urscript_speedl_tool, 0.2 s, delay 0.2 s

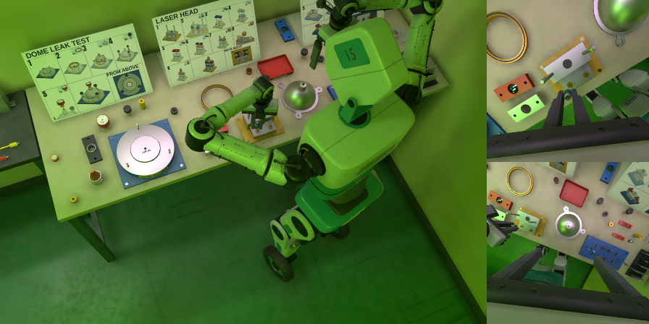R 365 1310 1035, 0 100 0, 80 0 60, 128. L 129 1558 886, 0 100 0, 100 0 -5, 19. Base. Camera 2506, 4 91 42, 100 -5 0

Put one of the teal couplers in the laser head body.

speedl(in_tool([0.000, 0.000, 0.000, 0.00, 0.00, 0.00]), a=5) # right
rq_move(0) # right
speedl(in_tool([0.000, 0.002, 0.002, 0.00, 0.00, 0.00]), a=5) # left
rq_move(255) # left
set_base([0.000, 0.000, 0.00])
